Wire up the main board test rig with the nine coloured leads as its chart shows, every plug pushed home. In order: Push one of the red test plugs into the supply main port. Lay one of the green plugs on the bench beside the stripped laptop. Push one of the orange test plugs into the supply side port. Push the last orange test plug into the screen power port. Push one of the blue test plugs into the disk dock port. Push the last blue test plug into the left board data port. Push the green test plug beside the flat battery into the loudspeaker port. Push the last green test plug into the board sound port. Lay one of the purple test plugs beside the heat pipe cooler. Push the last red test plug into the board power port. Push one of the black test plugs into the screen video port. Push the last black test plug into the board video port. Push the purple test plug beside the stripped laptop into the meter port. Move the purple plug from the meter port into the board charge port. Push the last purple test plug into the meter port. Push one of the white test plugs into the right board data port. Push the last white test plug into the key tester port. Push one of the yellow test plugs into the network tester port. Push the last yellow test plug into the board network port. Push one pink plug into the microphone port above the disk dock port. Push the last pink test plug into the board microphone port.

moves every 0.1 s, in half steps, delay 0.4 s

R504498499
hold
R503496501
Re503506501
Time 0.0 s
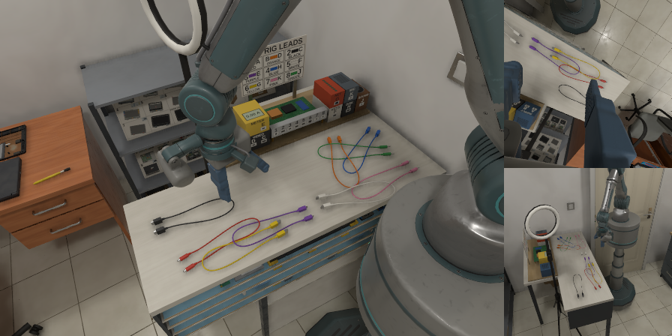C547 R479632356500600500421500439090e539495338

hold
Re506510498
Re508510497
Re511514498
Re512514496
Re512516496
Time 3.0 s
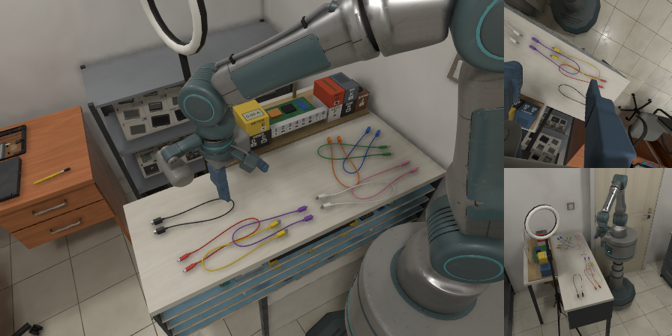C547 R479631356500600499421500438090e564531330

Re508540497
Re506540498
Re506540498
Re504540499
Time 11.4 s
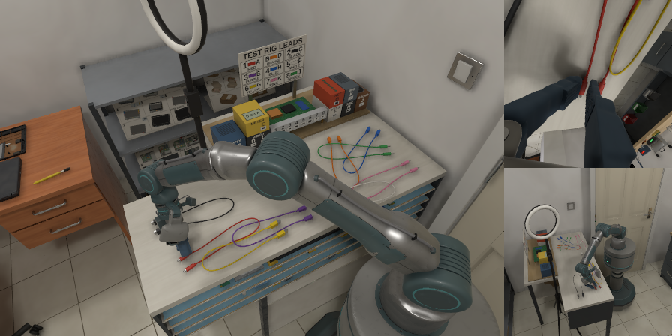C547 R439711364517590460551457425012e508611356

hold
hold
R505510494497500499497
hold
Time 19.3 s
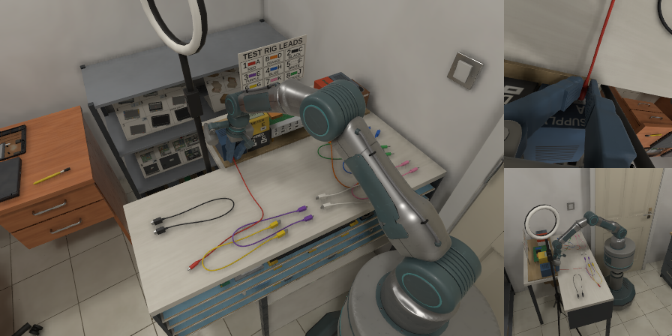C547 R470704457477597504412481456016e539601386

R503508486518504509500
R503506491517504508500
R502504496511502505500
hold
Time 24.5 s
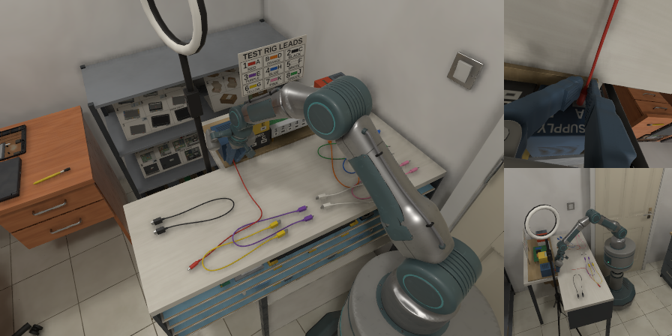C547 R469707457472594519411482458010e540596382

R502496499501500502540
hold
hold
hold
hold
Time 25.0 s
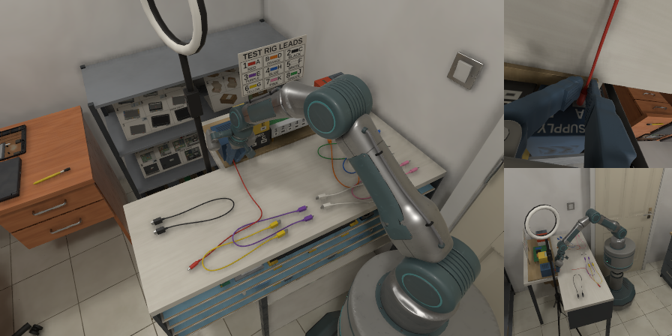C547 R469707457471594519411481458011e540596382

hold
hold
hold
R503492498
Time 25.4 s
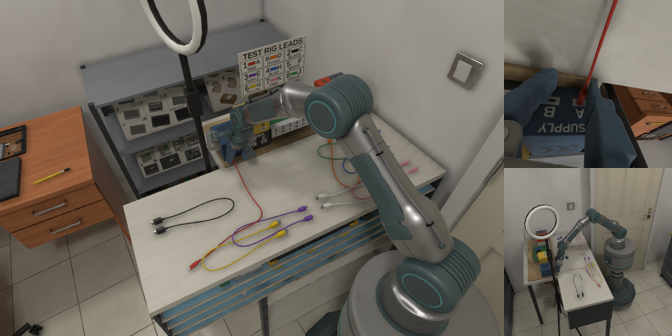C547 R469707457471594519411481458051e540596381

R505482494
R509468492
R512456489
R523454470
R537460438
R537472431
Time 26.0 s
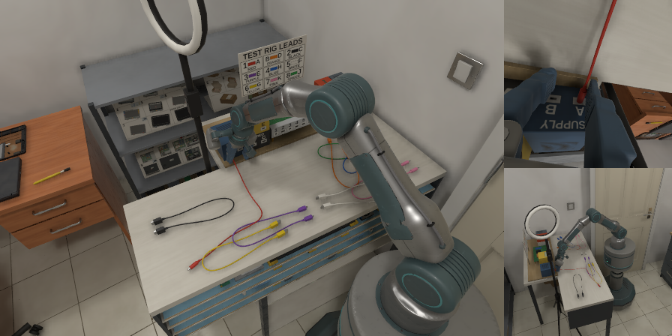C547 R470704456471594520411481458051e542593380

R522486461
hold
hold
hold
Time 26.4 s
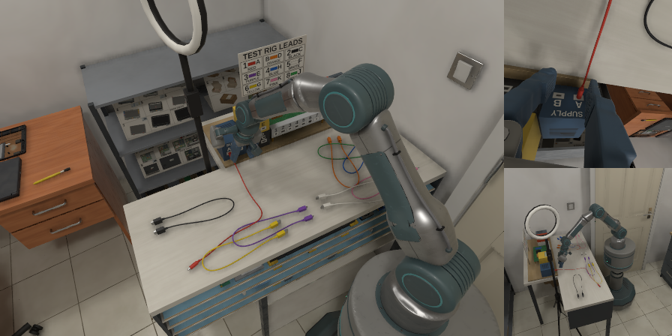C547 R476696446470593520412481458051e548584372

R514494471494498492500
R529492444489496484500
R539492422486496476500
R544492416484496473500
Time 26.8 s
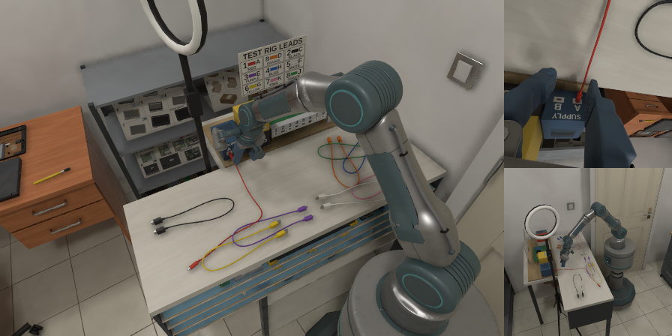C547 R477696445471594519411481458051e548583371

R544494419482498474500
R538494428484500477500
R531496442486500480500
R523494455490500485500
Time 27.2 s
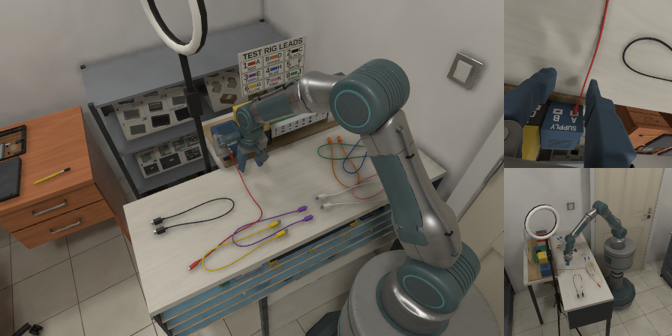C547 R484695431485598510410491456051e549579366

R515496475
hold
hold
hold
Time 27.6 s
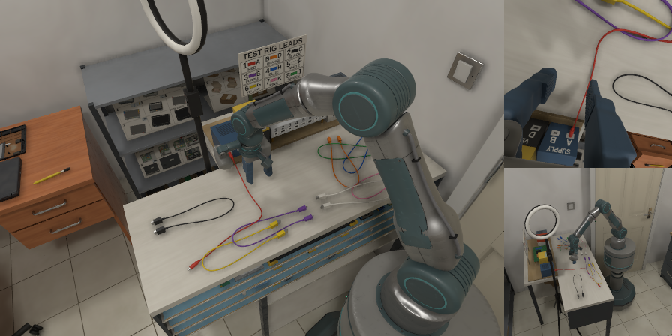C547 R490694419499600501410499457051e549578362

B500501499
B503509490
B509522475
B516536460
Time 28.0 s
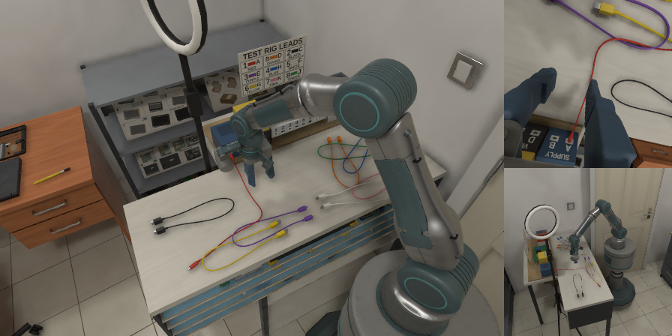C547 R491694418500600500410500457051e549577362

B519545450
B520546448
B517540455
B512528468
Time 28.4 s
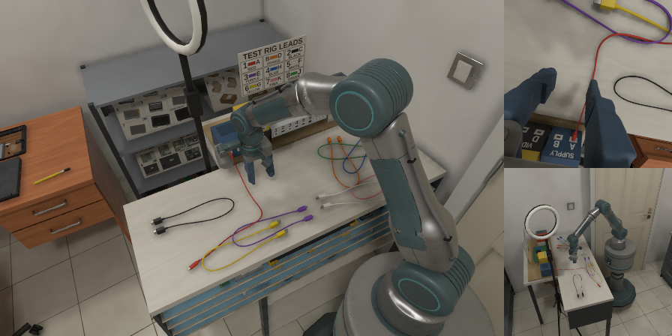C547 R490694422500600500407500463051e543578362

B505513485
hold
hold
hold
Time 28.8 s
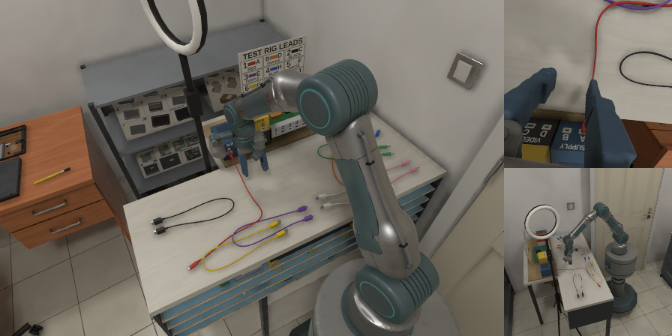C547 R486694430500600500403500475051e532577364

hold
R538496513500514500510
R579492526501530502500
R609490534501540502500
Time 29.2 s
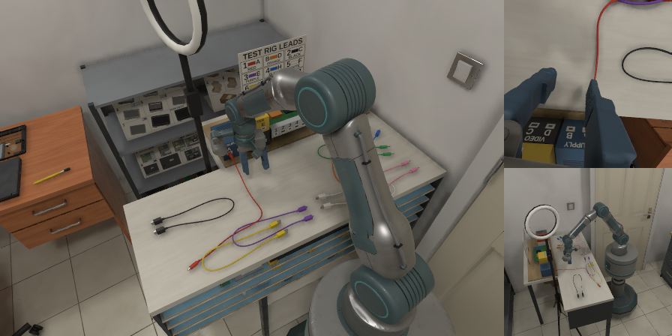C547 R486694431500600500403500476051e532577364

R617490539502544499500
R619490542502546499500
R619490542502546499500
R620490541502546499500
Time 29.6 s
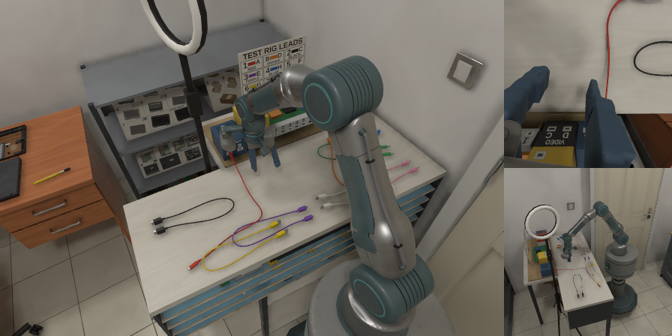C547 R500693436499600500400499494061e538576365

R620490541503546498500
R620492541503546498500
R620494541502546496500
R622500543502548496500
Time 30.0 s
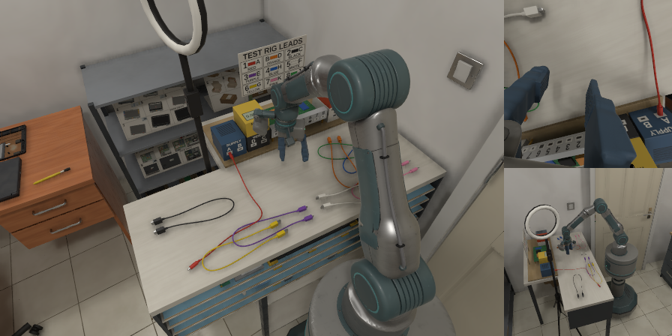C547 R525692445499600501404499527061e549575368

R620508541501548497500
R620514541501546497500
R619518542502544496500
R618518540502546496500
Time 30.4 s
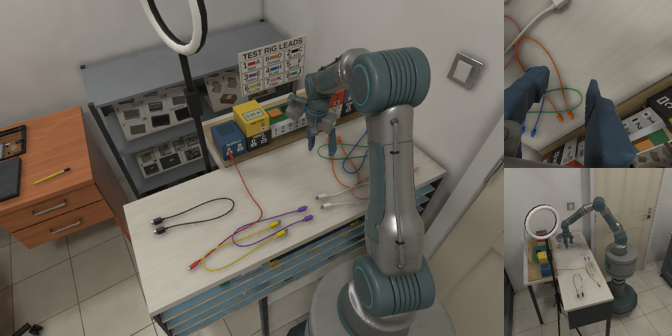C547 R551691454501600502419499558061e558576372

R618520540502546496500
R618520540502546496500
R616520542502544496500
R609518539502542496500
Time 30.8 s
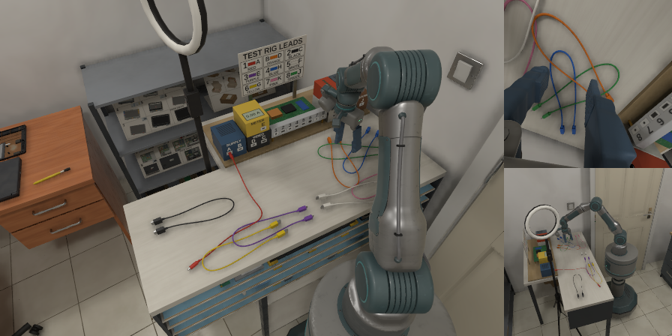C547 R576695464502600501443500582061e569582380

R601518535502540496500
R583514528502534496500
R564510522502524499500
R534502511502512499500
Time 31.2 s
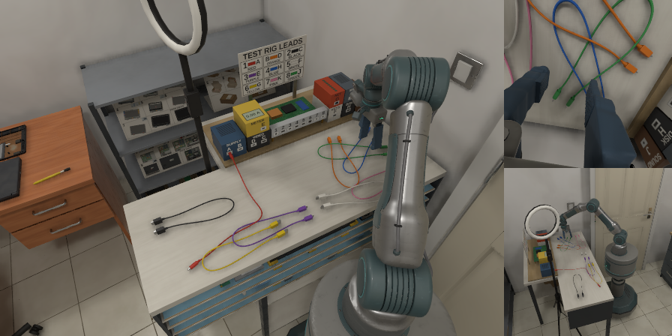C547 R600700473503600501472500596061e580591389

hold
R499496498
hold
R501500497503500501460
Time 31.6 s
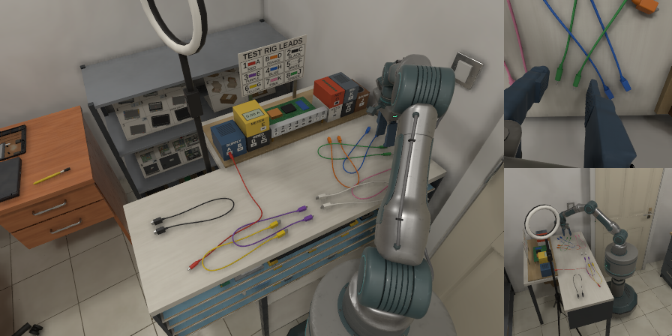C547 R614702478504600500491500600061e587598394

R502508492516502501460
R503514483529504504460
R504518478539504507460
R506518477540504509473
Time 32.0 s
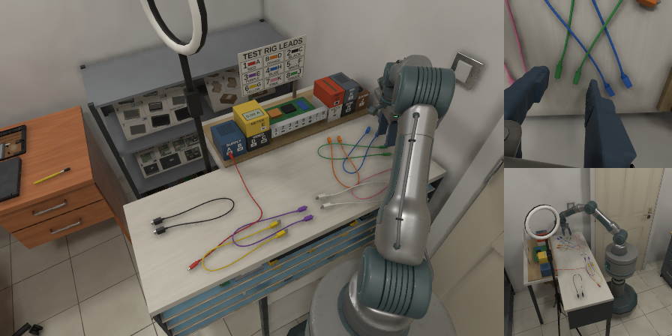C547 R614703478504600501491499600061e587598393

R505516479533502506500
R506512484527502503500
R503516493
R501522502
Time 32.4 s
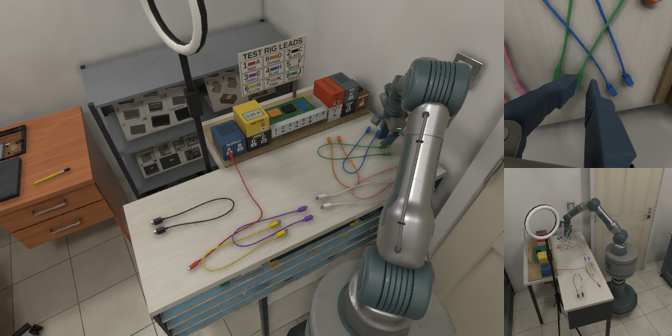C547 R616707474500597525494475597012e589589384

R498524508500500500500
R499518506
R498512501
R498508501
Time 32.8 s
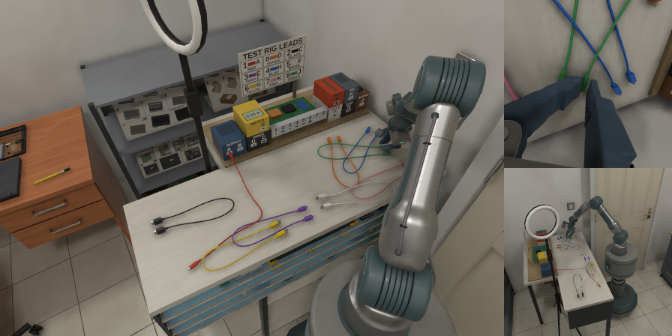C547 R617711473499593537496463593012e590588382

hold
hold
R498504501502500499494
hold
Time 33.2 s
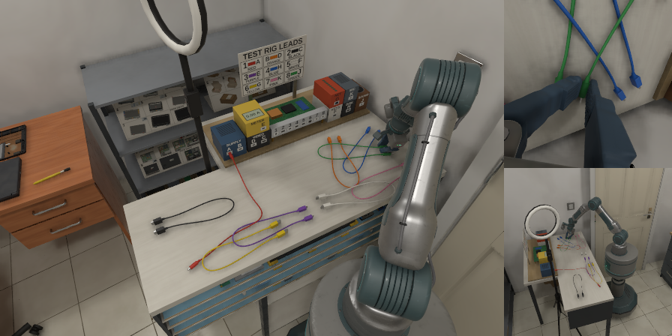C547 R617714474499593537496463593012e591590384

hold
hold
R498500501
R498490501
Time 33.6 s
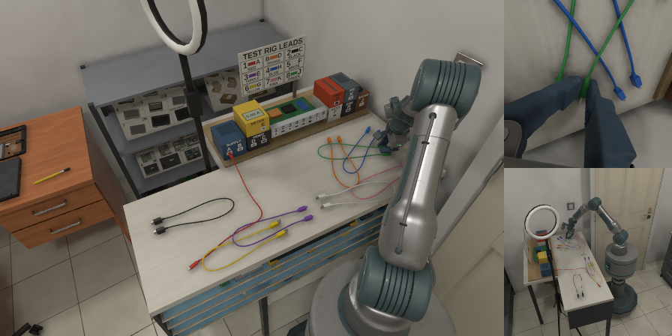C547 R617714474499593537496463593009e591590385

R498474501
R498456497
R499450496
R501458497
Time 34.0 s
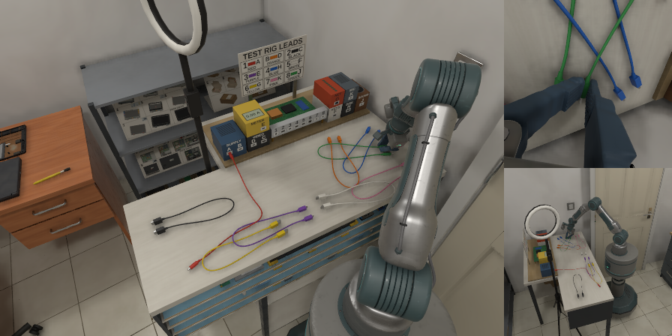C547 R616714475499593537495463593008e591590384

R501472497
R499484498
hold
hold
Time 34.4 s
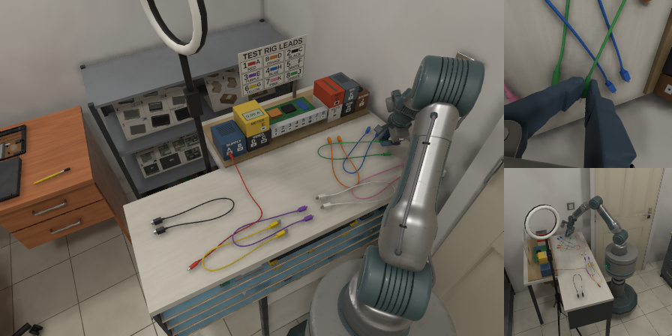C547 R616705475499593537496463593008e589586381

hold
hold
hold
R499498496
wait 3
R477476491500482500500
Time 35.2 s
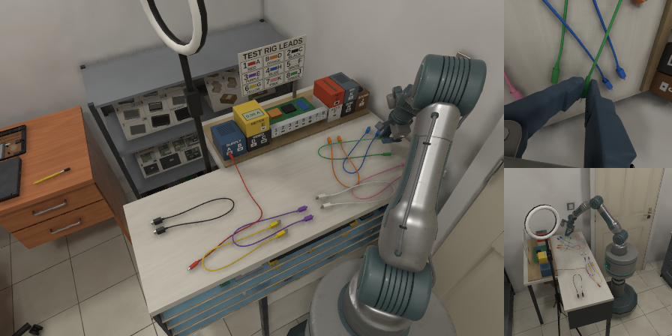C547 R616704475499593537495463593008e589585380

R455454485500462500500
R439436479500446500500
R430434476500438500500
R425434476498432501500
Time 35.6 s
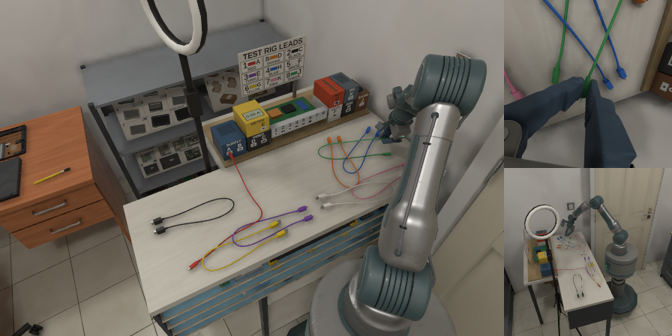C547 R615703474497593537491463593008e588585379

R423438476498428501500
R422440478499428503500
R422442478499428503500
R421444477498426501500
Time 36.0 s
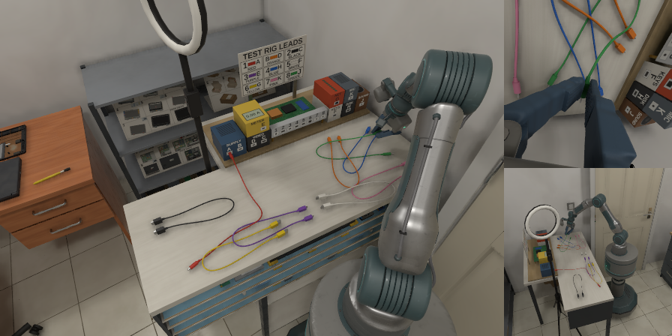C547 R601689470483593533453463580008e584578372

R423446476498426501500
R424450474498426501500
R427458472498426501500
R431468470498426501500
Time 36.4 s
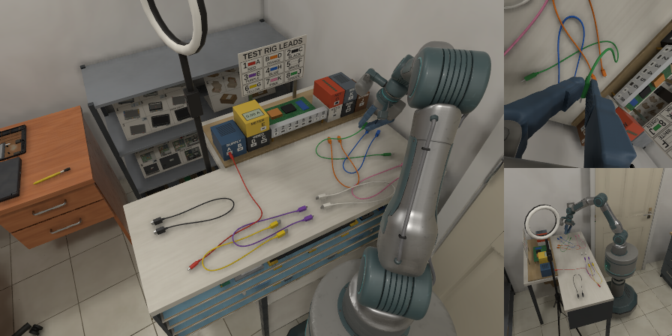C547 R585677465469593520419463545008e580576370

R432478469497426502500
R435488465497428502500
R437496461498428501500
R442504458498428501500
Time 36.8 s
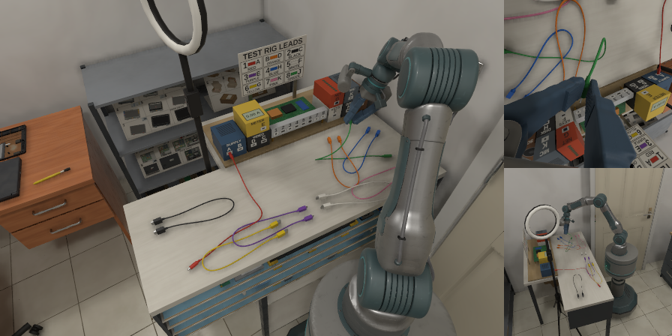C547 R569669460463593501407463497008e575576371

R444510458498428501500
R446516457498428501500
R446518457500428500500
R447518454501428502500
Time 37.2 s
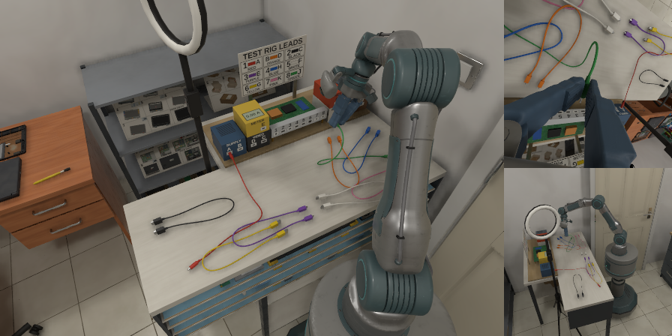C547 R556668452468593481422463450008e569577374

R447518454501430504500
R447516454502432506500
R444512454502434511500
R442506448499440520500
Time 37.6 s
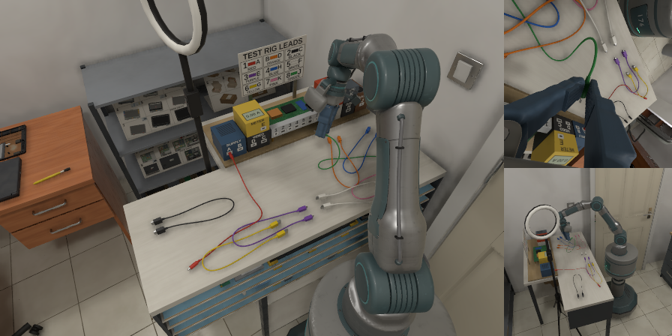C547 R545672444481593468458463417008e561578375

R441502443498448528500
R440500437493456536500
R441502432491462536500
R446522435491462523500
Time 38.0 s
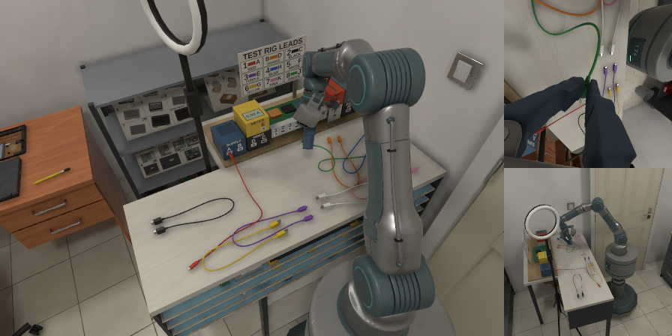C547 R533676434491592463505463407008e554576372

R454546440498458504500
R461566447506456488500
R468574454514456481500
R474578462519458478500
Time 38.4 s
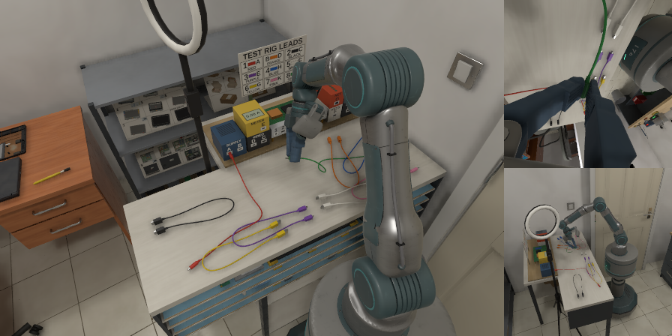C547 R521678420484587454541464416008e551575369

R477580467523460477500
R478580471522464480500
R481576476519468485500
R488562486510480490500
